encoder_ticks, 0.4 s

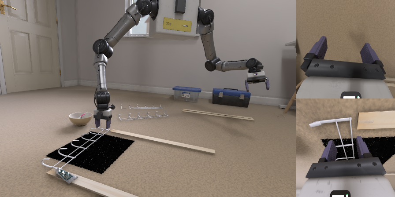R joints -6 45 -45 59 54 -32 35, 185 -491 47, -1 0 -100, 47 88 0, 56. L joints -17 26 19 104 47 -67 120, 377 446 312, 49 -20 -85, -67 -70 -22, 94. Torso joints 10. Base. Camera 1124 -494 412, -94 28 -20, 28 96 5
1976,2562,1536,2722,2664,1687,2448,56,1858,2348,2260,3230,2585,1280,3415,94,10,0,0,2048

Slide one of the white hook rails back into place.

2026,2492,1525,2570,2746,1724,2315,48,1858,2347,2260,3231,2584,1280,3415,94,10,0,0,2048
